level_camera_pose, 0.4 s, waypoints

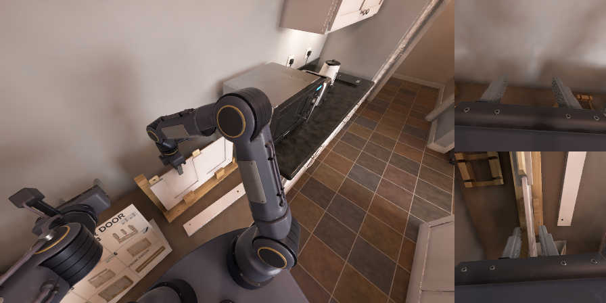R -213 548 377, 0 100 -1, 69 -1 -72, 28. L -388 374 182, -63 41 66, 72 -1 70, 73. Base. Head -29 49. Camera 1597, 0 75 66, 100 0 0
R447637344500600499569499428028 L403593295437541566572499570073 B500500500 E500500

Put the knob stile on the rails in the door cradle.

R452617346 L423615305445562557555476580079
